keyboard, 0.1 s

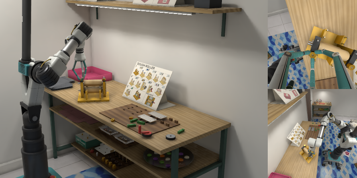R -406 694 2521, 0 100 1, 100 0 -9, 19, tips 0 -14 199, 13 8 199, -16 10 199. Base. Camera 1663, 0 29 96, 100 1 0

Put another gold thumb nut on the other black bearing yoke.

> a1 e3 x14
